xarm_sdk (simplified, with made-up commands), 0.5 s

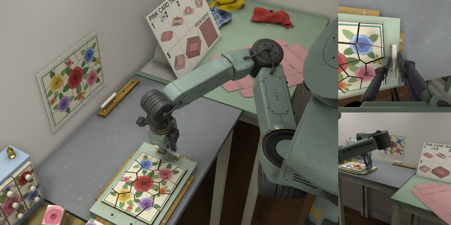R 587 -50 49, 2 -25 -97, 0 -97 25, 24. Base. Camera 176 680 976, 36 -65 -67, -88 -48 -1
arm.set_servo_cartesian([586.9, -49.7, 49.4, 165.5, -0.8, 0.4])
arm.set_gripper_position(173)
base.move(0.0, 0.0, 0.0)

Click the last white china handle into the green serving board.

arm.set_servo_cartesian([586.8, -45.6, 66.8, 165.5, -0.8, 0.4])
base.move(-0.1, 0.0, 0.0)
